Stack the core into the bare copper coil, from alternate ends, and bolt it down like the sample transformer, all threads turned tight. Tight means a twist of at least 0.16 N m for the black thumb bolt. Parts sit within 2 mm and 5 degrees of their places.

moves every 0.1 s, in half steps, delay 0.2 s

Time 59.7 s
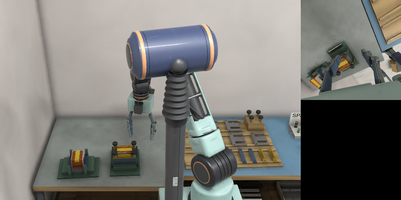C531 R494759611499600500599501488081e520638545

R589500529500436500503
R591500532500436500500
R591500532500434500503
R591500530500434500500e541504517
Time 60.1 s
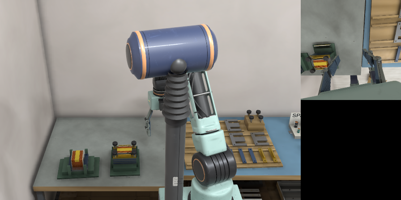C531 R514759618499600500593501537088e531638549

R589500531500436500503e541506517
R591500532503436499500
R591502532503436499504
R589500531500436500500
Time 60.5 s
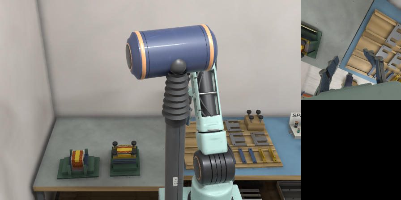C531 R534759625500600500564500577094e541639553

R589502531500436500503
R589516531500436500500
R585532530502438501500
R564558522502454501500
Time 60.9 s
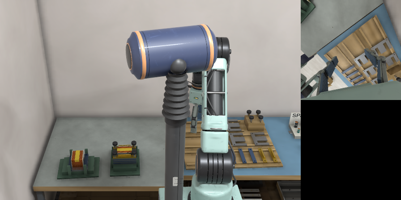C531 R554760631500600499520501598101e553643558

R540574513503472499500
R517566506501486498500
R504544501
R501520498
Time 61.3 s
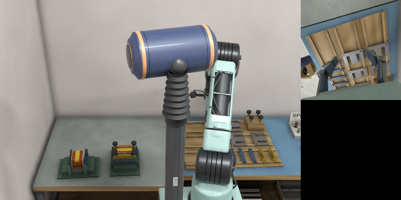C531 R564774635500600499495501600101e560651566

R501506498
R500500500
hold
R500502500
R501514503
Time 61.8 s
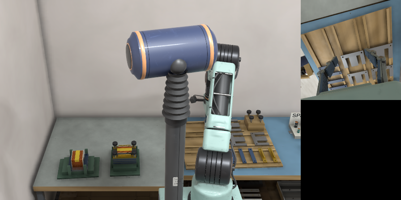C531 R564777634500600500495500600101e560652567

R503526503
R501530503
R500526500
R500516500
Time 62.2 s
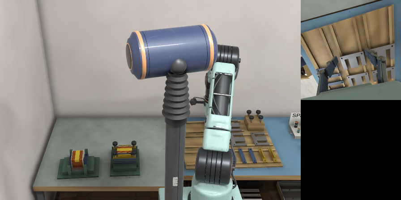C531 R565781635500600500495500600101e561654569

R500506500
hold
R500502500500500500485
hold
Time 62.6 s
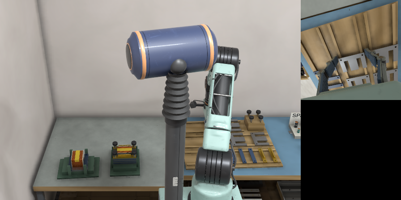C531 R565783635500600500495500600101e561655570

hold
hold
hold
hold
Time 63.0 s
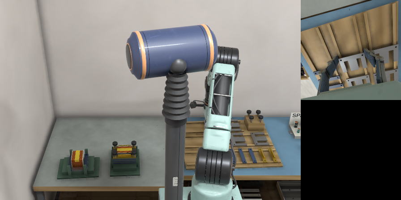C531 R565784635500600500495500600096e561656570

R500480500
R498456499
R489426496
R473408492
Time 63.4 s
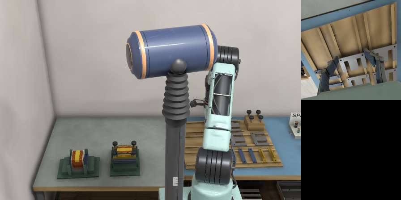C531 R564779635500600500495500600096e561653568

R440410484500498500500
R409428475
R388458469
R378482465
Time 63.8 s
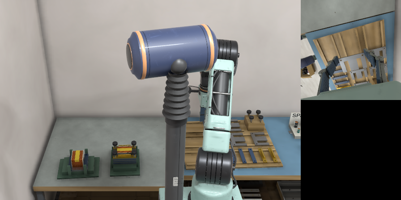C531 R552761631500600500495500600096e555643558

R377496465
R375500464500498500500
R375500464
R372500465e441498491
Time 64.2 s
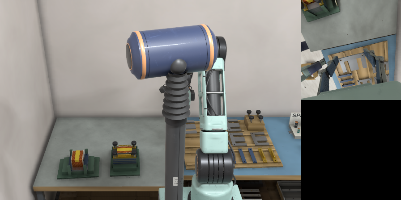C531 R525759624500600500494500600096e543639554

R374498466
R375498464
R375500464
R375500464500498500500
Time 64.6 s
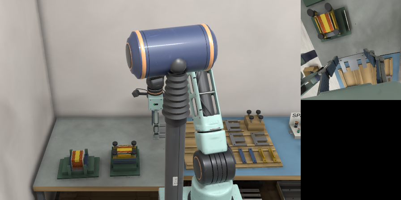C531 R497759616500600500494500600096e531640552

R375500464
R375500464
R375498464
R375498464499498502500
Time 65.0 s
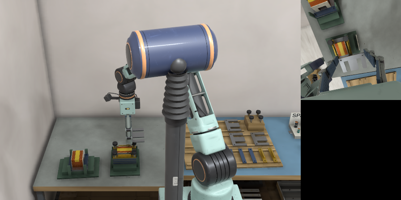C531 R469759608501600500493500600096e518644552

R375500464
R374500466
R374500466502498501500
R373500463
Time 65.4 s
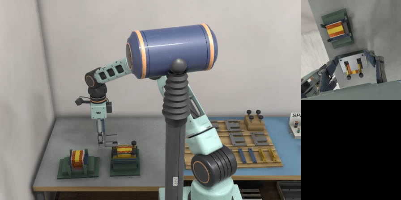C531 R441759601500600500493500600096e503653552

R375502464
R378506465
R392520470
R408534477
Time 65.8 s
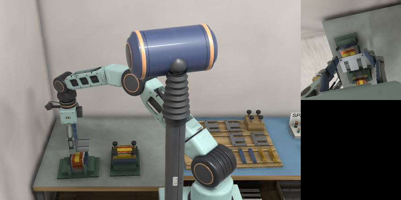C531 R413759593501600500492500600096e486669549

R443538487
R476534495501498503500
R494518500
hold
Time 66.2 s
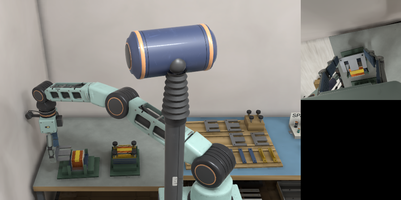C531 R400768589500600500491500600096e476685547

hold
hold
hold
R502510505500502500500
R504524506
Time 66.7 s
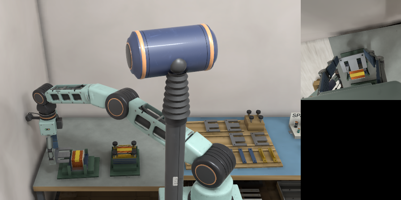C531 R400768589500600500491500600096e476685547

R502536505
R501536503
R504530501
R510524502
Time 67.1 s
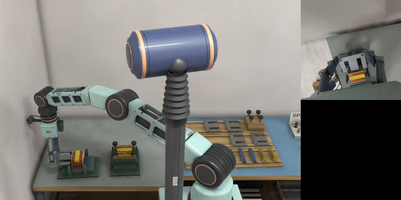C531 R400774590500600500492500600096e476688548

R516514502
R520502503
R528498504
R533498504500500500500
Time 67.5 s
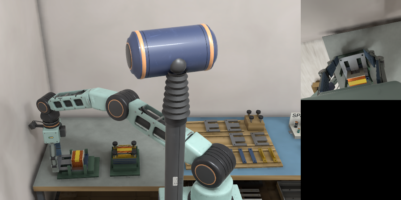C531 R402779590499600500492500600096e477685549

R529500502
R521500501
R510500502
R504500501500500500510
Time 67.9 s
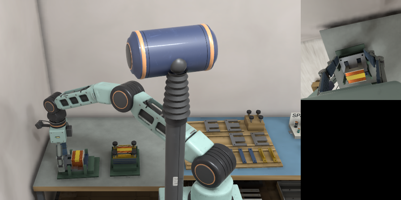C531 R409779591499600500492500600096e481678551

R502500501500500500506
hold
hold
hold
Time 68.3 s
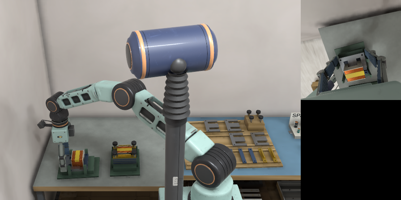C531 R410779591499600500492500600102e482677551

hold
R500482500
R504460501
R516432502
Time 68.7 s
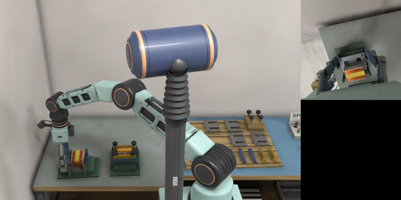C531 R410777591499600500492500600102e482677551

R537418503
R574426508
R603450511
R621476513
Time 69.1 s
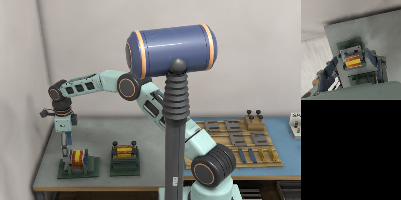C531 R418762592499600501492499600102e490663549

R625492513
R628498511499502497500e569442487
R630500512
R628500511
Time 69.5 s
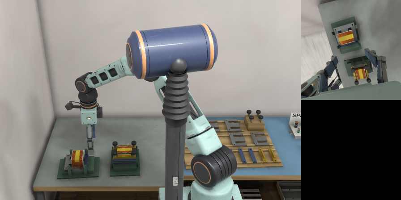C531 R446759594499600501493499600102e508646548

R629500514
R627500513
R625500513
R627500513
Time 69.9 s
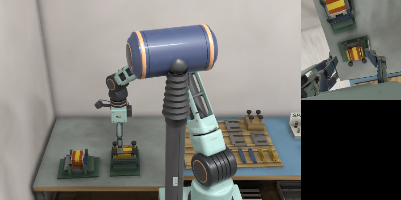C531 R474759597499600501493499600102e523637545

R627500513499502497500
R625500513
R625498513
R627498513
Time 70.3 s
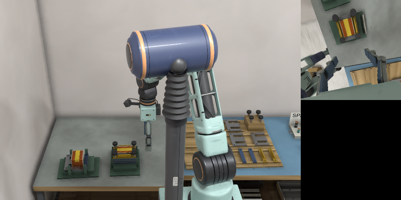C531 R503759600499600500494500600102e535632541

R627500513500502500500
R627500513
R627500513
R625500515
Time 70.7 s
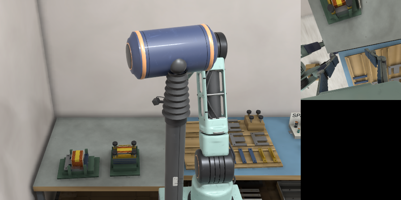C531 R531759602499600500494500600102e546630539

R625502515
R624514512
R615530511e534518528
R586556509
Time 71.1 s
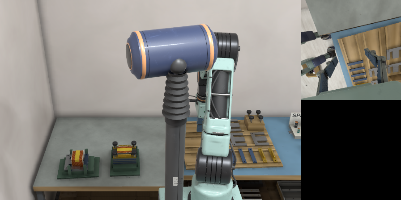C531 R559760605499600500494500600102e556631541

R553572507
R526566503
R511546500501502498500
R501522498
